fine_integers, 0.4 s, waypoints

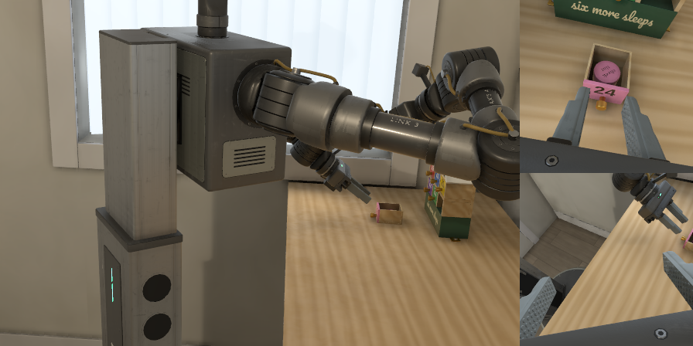R 393 -177 328, -10 78 -62, 99 12 -1, 110. L 568 72 67, 66 -47 -59, -59 -81 -1, 34. Base. Camera -557 -1207 693, 49 81 -32, 86 -51 4
39263,-17670,32845,-15611,-17569,-7457,11000,56800,7230,6740,24545,-8015,12478,3409,0,0,0

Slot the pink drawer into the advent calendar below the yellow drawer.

39188,-17630,32882,-15613,-17579,-7460,11000,58430,6007,1869,24483,-7961,12445,3409,4,0,-2
